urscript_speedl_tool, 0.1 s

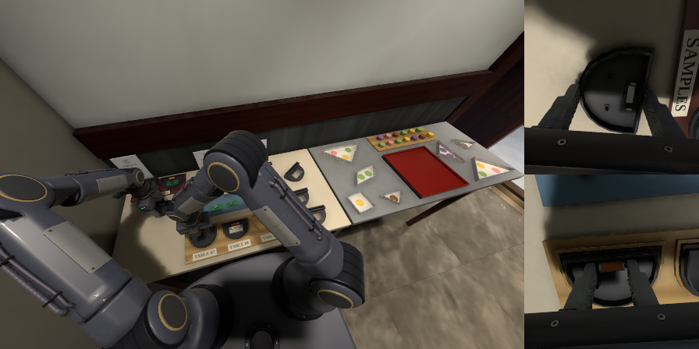R -240 700 240, 0 100 0, 96 -1 26, 34. L -457 711 354, 0 100 0, -14 0 99, 70. Base. Camera 727, 0 80 60, 100 0 0

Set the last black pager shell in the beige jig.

speedl(in_tool([0.000, 0.000, 0.000, 0.00, 0.00, 0.00]), a=5) # right
rq_move(176) # right
speedl(in_tool([0.000, 0.000, 0.000, 0.00, 0.00, 0.00]), a=5) # left
rq_move(107) # left
set_base([0.000, 0.000, 0.00])
